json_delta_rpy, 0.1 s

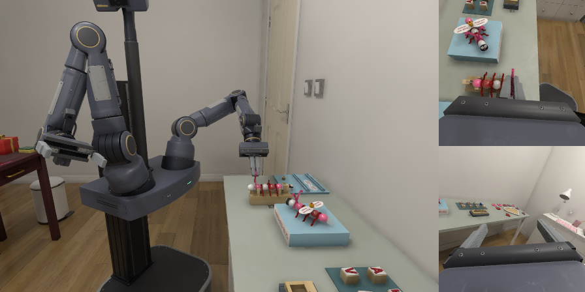R 173 -395 277, 95 -31 -7, -25 -87 42, 110. L 466 80 124, 30 -56 -77, -88 -47 0, 5. Base. Camera 710 -710 442, -43 86 -25, 89 45 0

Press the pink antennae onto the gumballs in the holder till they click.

{"left": {"position": {"x": -0.3, "y": 0.3, "z": -5.9}, "grip": 0.00}}
